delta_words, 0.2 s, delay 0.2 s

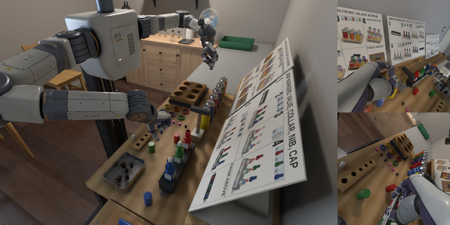R -41 472 488, 16 98 -8, 33 2 94, 14, tips 15 27 125, 15 67 126, 6 44 74, -10 40 65, -21 39 59. L 159 317 805, -56 64 -52, -68 0 74, 0, tips 33 -78 95, 28 -110 121, 5 -40 64, -9 -38 59, -22 -37 55. Base. Camera 601, 0 60 80, 100 1 0

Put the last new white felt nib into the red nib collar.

R left 81 down 50 away 62 tipaway 3 cw 1 tipleft 6 open 1t500499500i500500500m500500501r500500500l500500499 L down 1t500500500i500500500m500500500r500500500l500500500 B500500500
